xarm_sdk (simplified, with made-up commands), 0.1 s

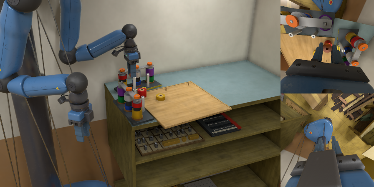R 240 -239 123, 0 0 -100, -15 -99 0, 30. L 304 293 159, 3 2 -100, -54 84 0, 29. Base. Camera 670 -1160 808, -19 87 -46, 98 21 -1
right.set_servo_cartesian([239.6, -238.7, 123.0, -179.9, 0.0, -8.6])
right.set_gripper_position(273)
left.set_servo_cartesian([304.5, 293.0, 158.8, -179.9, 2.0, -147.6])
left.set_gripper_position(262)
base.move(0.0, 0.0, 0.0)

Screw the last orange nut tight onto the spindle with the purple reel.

right.set_servo_cartesian([239.7, -238.8, 123.0, -179.9, 0.0, -8.6])
left.set_servo_cartesian([279.0, 263.2, 157.6, -179.6, 0.4, -136.6])
left.set_gripper_position(167)
base.move(0.0, -0.1, 0.0)
